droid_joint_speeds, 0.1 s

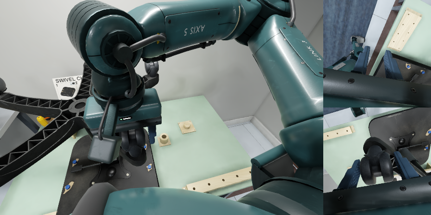R joints 109 23 -83 126 -70 92 113, 277 -37 511, 4 -1 -100, 15 99 0, 66. L joints 46 121 -77 131 90 -56 -78, 198 473 336, 0 0 -100, 100 0 0, 30. Torso joints 433. Base. Head -22 44. Camera 105 -31 766, 67 -28 -69, -38 -92 0

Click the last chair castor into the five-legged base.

[0.09, 0.00, 0.11, -0.08, 0.15, 0.09, -0.04, 0.40, 0.00, 0.00, 0.00, 0.00, 0.00, 0.00, 0.00, 0.73, 0.000, 0.000, 0.000, 0.00, 0.00, 0.00]
